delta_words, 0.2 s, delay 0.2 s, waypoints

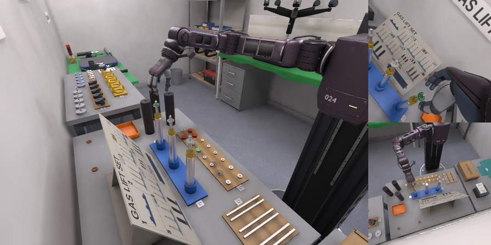R -92 278 656, -4 100 0, -77 -3 -64, 34, tips 13 16 105, 20 62 105, 5 63 106, -8 34 55, -18 33 48. Base. Camera 561, -1 54 84, 100 2 0

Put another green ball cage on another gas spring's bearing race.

R right 56 down 51 away 6 cw 4 tipright 1 open 1t500500500i500500500m500500500r500500500l500500501 B500500500
